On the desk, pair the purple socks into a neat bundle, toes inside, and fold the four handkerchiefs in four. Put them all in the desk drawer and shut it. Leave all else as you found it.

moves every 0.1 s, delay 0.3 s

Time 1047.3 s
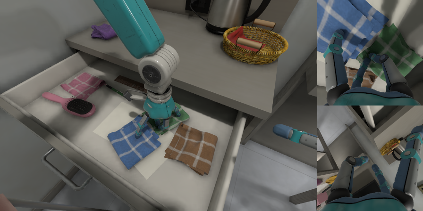C549 R561544269524562575519421559017t500485623i596500609m500515623r404500608e615513200 L502599316500600499447501585000t500506623i576500622m500493624r425500622e461486330 E531549

hold
L499499499
hold
hold
Lm500498500
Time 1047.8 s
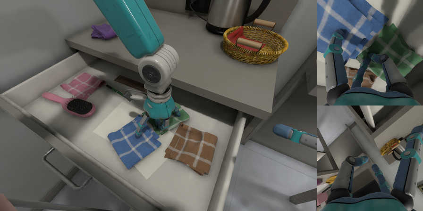C549 R561544269524562575519421559017t500485623i596500609m500515623r404500608e615513200 L502599316500600499447501585000t500506623i576500622m500493624r425500622e461486330 E531549

hold
Lm500498500
Lm500498500
Lm500498500
Lm500498500
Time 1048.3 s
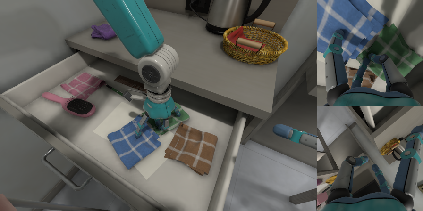C549 R561544269524562575519421559017t500485623i596500609m500515623r404500608e615513200 L501599316500600499447501585000t500504623i576500622m500491624r425500622e461486330 E531549

Lm500498500
Lm500498500
Lm500498500
Lm500498500
Lm500498500
Lm500498500
Lm500498500
Lm500498500
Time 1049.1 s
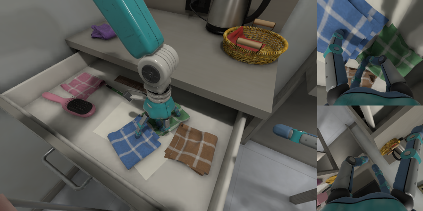C549 R561544269524562575519421559017t500485623i596500609m500515623r404500608e615513200 L501599316501600499447501585000t500498619i576500622m500485624r425500622e461486330 E531549

Lm500498500
Lm500498500
Lm500498500
Lm500498500
Lm500498500
L500498500m500498500
L499496499m500498500
L499494499m500498500
L499493499m500498500
L500492499m500498500
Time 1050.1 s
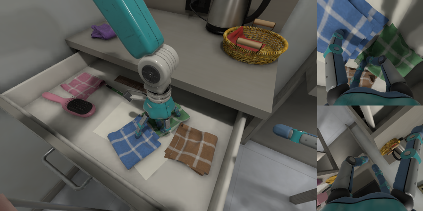C549 R561544269524562575519421559017t500485623i596500609m500515623r404500608e615513200 L501599316500600499447501585003t500497618i576500622m500481624r425500622e461486330 E531549

L499492499m500498500
L499495499m500498499
Lm500498499
Lt500504502i511500494m500503500r489500494
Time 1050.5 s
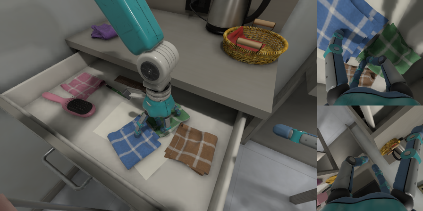C549 R561544269524562575519421559017t500485623i596500609m500515623r404500608e615513200 L501596316501600499447501585005t500497618i576500622m500479624r425500622e460484331 E531549

L498496499500499500500t500525505i517500490m500499500r479500486
L496492498499498499500t500523504i516500490r481500487
L494488498498496498500t500521503i513500491m500498500r489500492
L493485497497494498500r495500496
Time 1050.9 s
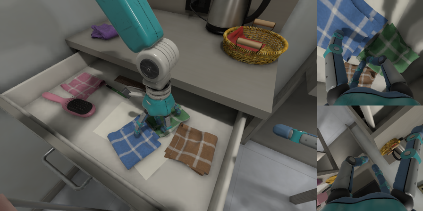C549 R561544269524562575519421559017t500485623i596500609m500515623r404500608e615513200 L501595316501600499447501585007t500497618i577500621m500477623r423500621e460484331 E531549

L491484497496494497500
L489484498496493497500t500501500
L488485499496491497500
L488486501495490495500
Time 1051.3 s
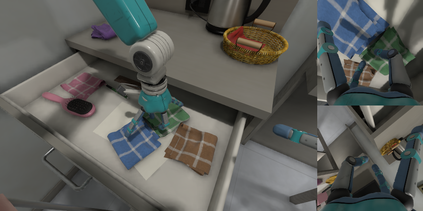C549 R561544269524562575519421559017t500485623i596500609m500515623r404500608e615513200 L499591315503600497442504582033t500522623i595500610m500476623r405500609e456480333 E531549

L487488502495488494500
L486489503495487494500
L485489503495487494500
L485490504495487493500
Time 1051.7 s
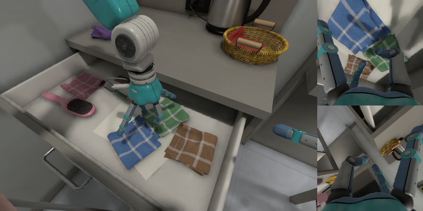C549 R561544269524562575519421559017t500485623i596500609m500515623r404500608e615513200 L494585315510599491433513573034t500524623i596500609m500476623r404500609e446476336 E531549

L485491505495487493500
L485492506495488494500
L485493506496487494500
L486495506496487493500
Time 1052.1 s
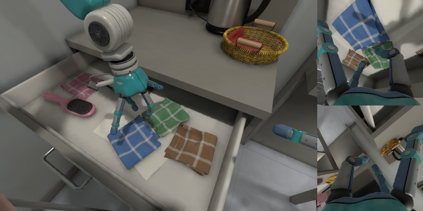C549 R561544269524562575519421559017t500485623i596500609m500515623r404500608e615513200 L489581316520597487423524559034t500524623i596500609m500476623r404500609e431473337 E531549

L488496506497487493500
L489496506498487493500
L489496505499487493500
L489497505499487493500
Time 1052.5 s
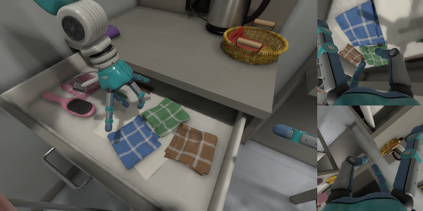C549 R561544269524562575519421559017t500485623i596500609m500515623r404500608e615513200 L482578319534593485415537538034t500524623i596500609m500476623r404500609e418472335 E531549

L489497505499487493500
L490497505499486493500
L490498505499487494500
L491498505499489494500
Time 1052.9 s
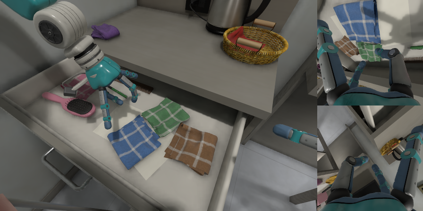C549 R561544269524562575519421559017t500485623i596500609m500515623r404500608e615513200 L478576322546588491414547520034t500524623i596500609m500476623r404500609e405475330 E531549

L493498504499491495500
L495499503499492496500
L497499502500495497500
hold
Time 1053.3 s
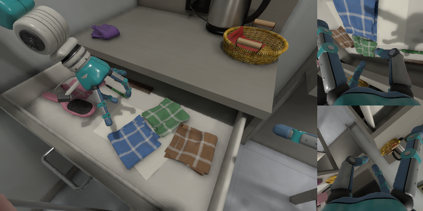C549 R561544269524562575519421559017t500485623i596500609m500515623r404500608e615513200 L474576325555583499417555502034t500524623i596500609m500476623r404500609e393479323 E531549

L500499500
hold
Lt500502500m500498500
L497496501500498500500t500505500m500495500
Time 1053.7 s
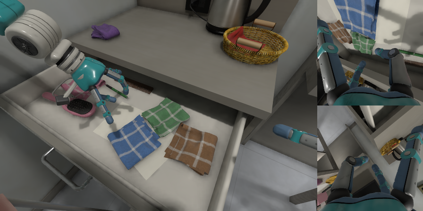C549 R561544269524562575519421559017t500485623i596500609m500515623r404500608e616513200 L472576326559581503419559496034t500524623i596500609m500476623r404500609e389482320 E531549

L494491503500496500500
L490487506500493499500m500497500
L487484508500490499500
L484481510501488499500
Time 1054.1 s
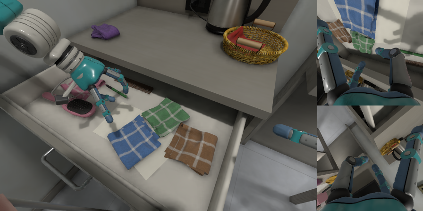C549 R561544269524562575519421559017t500485623i596500609m500515623r404500608e615513200 L471575327559581504419559494039t500527623i596500609m500474623r404500609e388482319 E531549

L484479512501487498500
L483480513501486498500
L483481514501486498500
L484482514501486498500
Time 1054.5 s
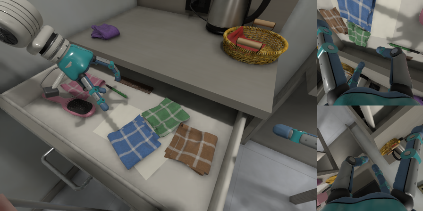C549 R561544269524562575519421559017t500485623i596500609m500515623r404500608e615513200 L465568331559580514422560482043t500528623i596500609m500472623r404500609e381478314 E531549

L484483515500486498500
L484485516500487499500
L484486517501487499500
L485487519500488500500
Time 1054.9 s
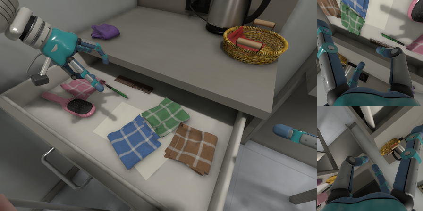C549 R561544269524562575519421559017t500485623i596500609m500515623r404500608e615513200 L458560338557578527430563467043t500528623i596500609m500472623r404500609e374473308 E531549

L486487521500489500500
L488487525500489500500
L488488528499489501500
L490488532499489501500
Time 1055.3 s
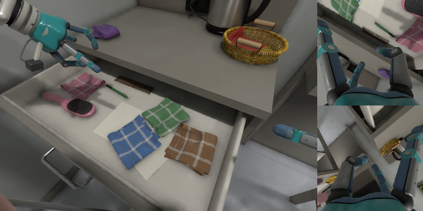C549 R561544269524561575519421559017t500485623i596500609m500515623r404500608e615513200 L451554347551577538438564454043t500528623i596500609m500472623r404500609e372468305 E531549

L492489533500489501500
L493491533500489501500
L493492534500489501500
L494494533499490501500
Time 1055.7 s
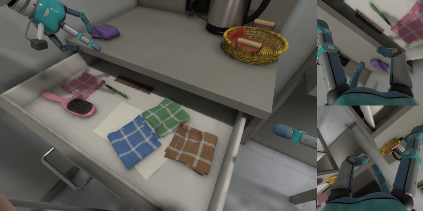C549 R561544269524561575519421559017t500485623i596500609m500515623r404500608e615513200 L447549360543578545446563443043t500528623i596500609m500472623r404500609e373464306 E531549

L495496532499491501500
L496498532499494501500
L497499532498497502500
L498500531498499502500e515506515
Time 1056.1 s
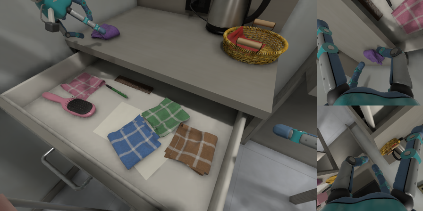C549 R561544269524562575519421559017t500485623i596500609m500515623r404500608e615513200 L444546375535579550455561435043t500528623i596500609m500472623r404500609e375466309 E531549

L499500529498500502500e514507513
L500500523498500501500e513509512
L500501517498500501500
L500500511
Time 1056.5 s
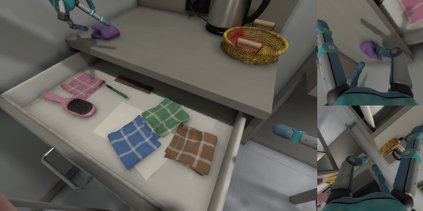C549 R561544269524561575519421559017t500485623i596500609m500515623r404500608e615513200 L443547389531581549457558431043t500528623i596500609m500472623r404500609e381470315 E531549

hold
hold
hold
hold
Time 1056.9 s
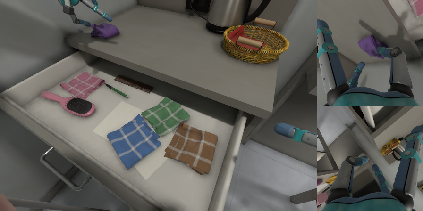C549 R561544269524562575519421559017t500485623i596500609m500515623r404500608e615512200 L443547395530583547456556430043t500528623i596500609m500472623r404500609e385472318 E531549

L501499505
L504499510499500501500
L507499515
L508500518498500501500
L508500520498500501500
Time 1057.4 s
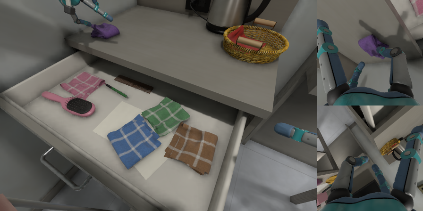C549 R561544269524561575519421559017t500485623i596500609m500515623r404500608e616512200 L443547397530583547456556430043t500528623i596500609m500472623r404500609e386472319 E531549

L508501520498500502500
L508502518498500502500
L507503516498499501500
L506504513499499501500
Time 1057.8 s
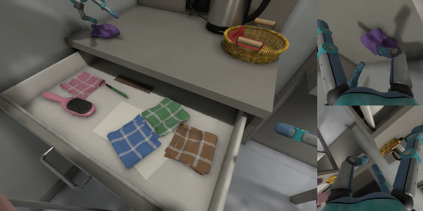C549 R561544269524562575519421559017t500485623i596500609m500515623r404500608e616512200 L447547405528585544455553428043t500528623i596500609m500472623r404500609e393477323 E531549

L506506511499500502500
L505509509498500502500
L504512507
L502511504
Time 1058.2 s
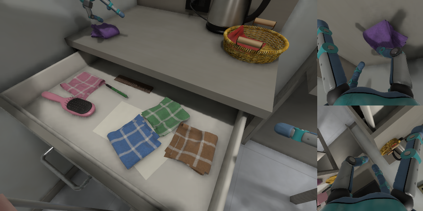C549 R561544269524562575519421559017t500485623i596500609m500515623r404500608e615512200 L450549411526587542454550426043t500528623i596500609m500472623r404500609e402481328 E531549

L501509502500500500500
L500505501
hold
hold
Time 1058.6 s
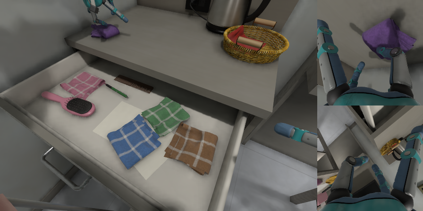C549 R561544269524562575519421559017t500485623i596500609m500515623r404500608e615512200 L452555414525588540453547425043t500528623i596500609m500472623r404500609e409485330 E531549

hold
hold
hold
L500497500
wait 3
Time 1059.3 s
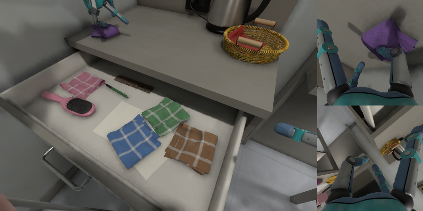C549 R561544269524562575519421559017t500485623i596500609m500515623r404500608e615512200 L452556414525588540453547425043t500528623i596500609m500472623r404500609e410487330 E531549

L499499499
L499500499
L499501499
L500501500
L500501500
L500501499
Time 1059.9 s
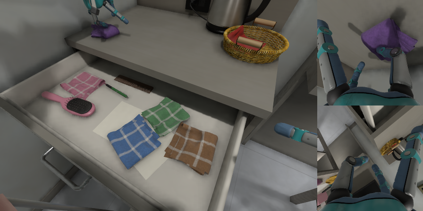C549 R561544269524562575519421559017t500485623i596500609m500515623r404500608e615512200 L452556415525588540453547425043t500528623i596500609m500472623r404500609e410487330 E531549

L500501499
L500501499
L500501500
hold
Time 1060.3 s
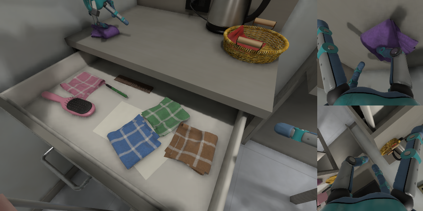C549 R561544269524562575519421559017t500485623i596500609m500515623r404500608e615512200 L452557415525588540453547425043t500528623i596500609m500472623r404500609e411487330 E531549

L500500499
L500501499
hold
L499501500
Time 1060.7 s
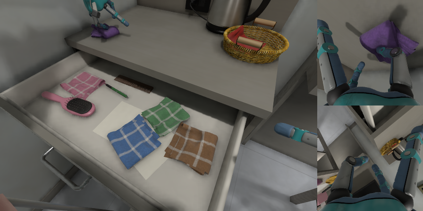C549 R561544269524562575519421559017t500485623i596500609m500515623r404500608e616512200 L452558415525588540453547425043t500528623i596500609m500472623r404500609e411488330 E531549

L499501500
L500501499
L499501499
L499501499
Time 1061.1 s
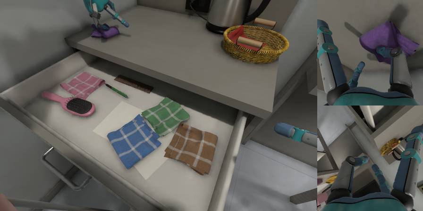C549 R561544269524562575519421559017t500485623i596500609m500515623r404500608e615512200 L452559415525588540453547425043t500528623i596500609m500472623r404500609e412488330 E531549

L500501500
L500501500
L500501499
L500501499
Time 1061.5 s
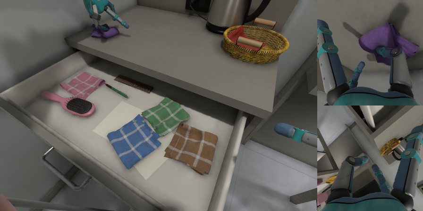C549 R561544269524562575519421559017t500485623i596500609m500515623r404500608e615512200 L452560415525588540453547425043t500528623i596500609m500472623r404500609e412489330 E531549

L500501499
L500502500
hold
L500498499
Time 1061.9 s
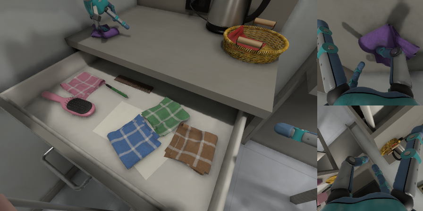C549 R561544269524562575519421559017t500485623i596500609m500515623r404500608e615512200 L452560415525588540453547425042t500527623i596500609m500472623r404500609e412490330 E531549

Lt500503501
Lt500503501
Lt500503501
Lt500504501
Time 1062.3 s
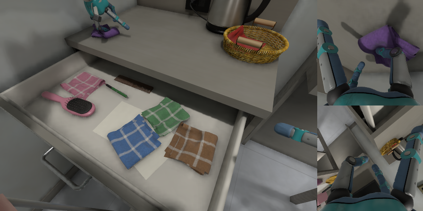C549 R561544269524562575519421559017t500485623i596500609m500515623r404500608e615512200 L452561415525588540453547425041t500526623i596500609m500472623r404500609e413490330 E531549

hold
L499499499
L498499498t500504501
L497499497
L497499495
L496500494
L496500493499500500500
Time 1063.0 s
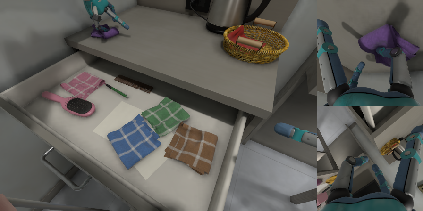C549 R561544269524562575519421559017t500485623i596500609m500515623r404500608e615512200 L452560414525588540453547425042t500528623i596500609m500472623r404500609e412489330 E531549

L496500492
L495500492
L495500492
L495500493t500504501
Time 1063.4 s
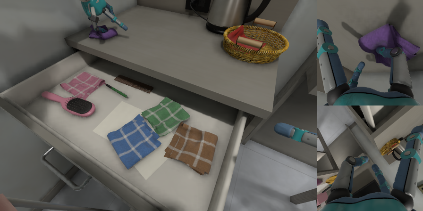C549 R561544269524562575519421559017t500485623i596500609m500515623r404500608e616512200 L451560412525588540453547425043t500528623i596500609m500472623r404500609e409489329 E531549

L495500493
L496500493
L496500494
L497500495
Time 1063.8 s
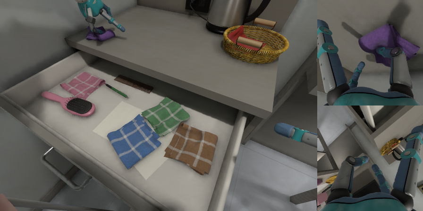C549 R561544269524562575519421559017t500485623i596500609m500515623r404500608e616512200 L449561409525589539453546425043t500528623i596500609m500472623r404500609e404488327 E531549

L498500497
L498500498
L499500499
hold
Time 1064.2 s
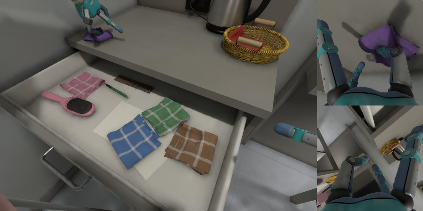C549 R561544269524562575519421559017t500485623i596500609m500515623r404500608e616512200 L447561407525589539453547425043t500528623i596500609m500472623r404500609e401487326 E531549

hold
L499500498t500504502
L498500497
L496500495
L496501494
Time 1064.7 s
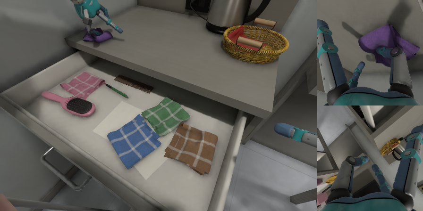C549 R561544269524562575519421559017t500485623i596500609m500515623r404500608e615512200 L447561406525589539453546425043t500528623i596500609m500472623r404500609e401486326 E531549

L496501493
L495501492t500505501
L495501492
L495501492
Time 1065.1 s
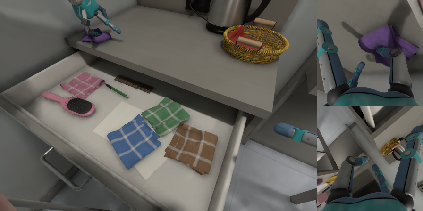C549 R561544269524561575519421559017t500485623i596500609m500515623r404500608e615512200 L446561404525589539453547425042t500528624i596500609m500472623r404500609e399486325 E531549

L495501492t500506501
L495501492
L495501492t500506501
L495501493
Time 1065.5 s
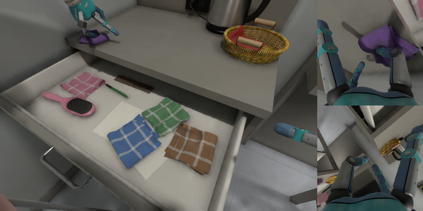C549 R561544269524562575519421559017t500485623i596500609m500515623r404500608e616512200 L444561401525588540453547425042t500527623i596500609m500472623r404500609e395484324 E531549

L496501495t500506501
L497501496t500506501
hold
hold
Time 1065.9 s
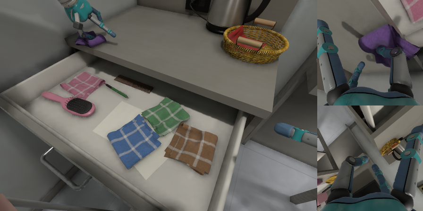C549 R561544269524561575519421559017t500485623i596500609m500515623r404500608e615512200 L442561398525588540453547425042t500528623i596500609m500472623r404500609e392483322 E531549

Lt500506502
hold
Lt500510502m500496500
L499496499501500499500t500511501
L499491499t500512501
L499487499502501499500
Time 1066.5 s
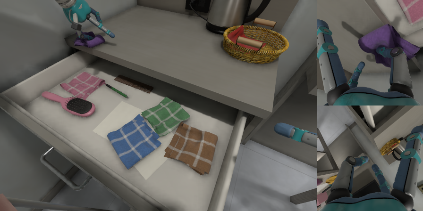C549 R561544269524561575519421559017t500485623i596500609m500515623r404500608e615512200 L441561397525589540453547425043t500528623i596500609m500472623r404500609e392483322 E531549

L499484498503501498500
L497486496504500497500t500501500
L495489493505500497500t500495500
L491492487506500496500t500493499
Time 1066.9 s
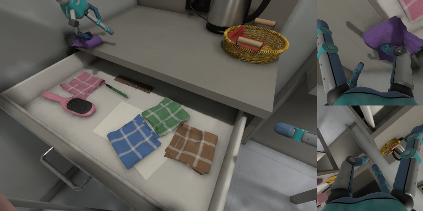C549 R561544269524562575519421559017t500485623i596500609m500515623r404500608e616512200 L441557397526587541453549426057t500539624i596500609m500468623r404500609e390480321 E531549

L488494482507500495500
L487496480507500495500
L488498481507500496500
L491503484508500495500t500499500
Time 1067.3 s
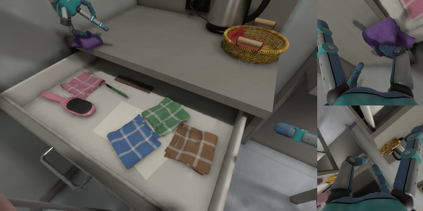C549 R561544269524562575519421559017t500485623i596500609m500515623r404500608e615512200 L438553393530582548456557430053t500535623i596500609m500468623r404500609e384476317 E531549

L494509488508500495500
L496514492506500496500
L497516496504500497500
L499516499
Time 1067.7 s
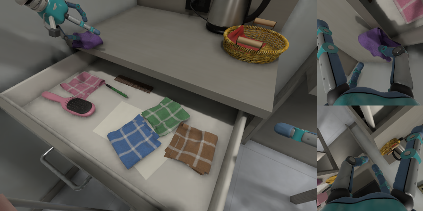C549 R561544269524562575519421559017t500485623i596500609m500515623r404500608e615512200 L433554386536574557461568438051t500533623i596500609m500468623r404500609e376473310 E531549

L500515500501500500500
L500513500
L500509500
L500504500
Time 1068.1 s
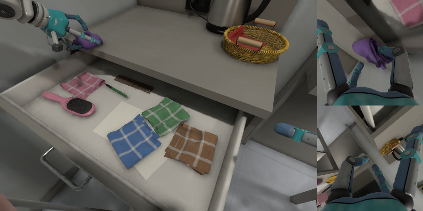C549 R561544269524562575519421559017t500485623i596500609m500515623r404500608e616512200 L433561385539569561463572441051t500532623i596500609m500468623r404500609e374482305 E531549

hold
hold
L500499499
hold
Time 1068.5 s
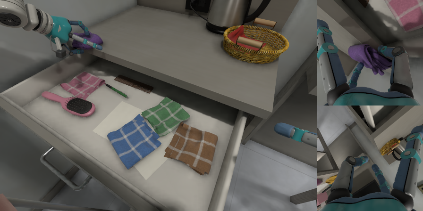C549 R561544269524562575519421559017t500485623i596500609m500515623r404500608e616512200 L433565385538569561463572441051t500532623i596500609m500468623r404500609e375486305 E531549

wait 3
L500499500501500499500
L499500499502500499500
L499502499503500498500
L500502499503500498500
L500502498504500498500
L499501499504500497500
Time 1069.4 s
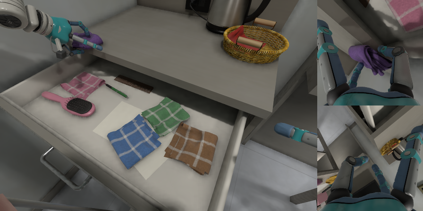C549 R561544269524562575519421559017t500485623i596500609m500515623r404500608e616512200 L433565384539568562464573442051t500532623i596500609m500468623r404500609e374488304 E531549

L499502498504500497500
L499502499504500498500
L499502499503500499500
L500500499502500499500
